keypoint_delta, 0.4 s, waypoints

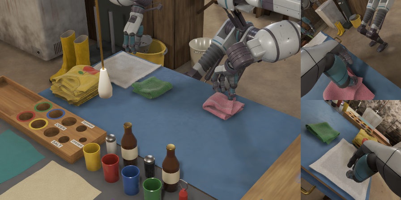R -101 924 1854, 0 100 -1, -52 -1 -85, 10, tips 21 43 153, 29 74 154, 6 73 154. L 289 979 1529, 3 100 -4, 43 -5 -90, 49, tips 21 -22 153, 30 -89 155, 5 -93 155. Base. Camera 1805, -2 55 84, 100 3 0

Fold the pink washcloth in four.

R500500499497500496502500504t500500500i500500500m500501499 L504502495509499490491500512t501509500i500493500m501498500
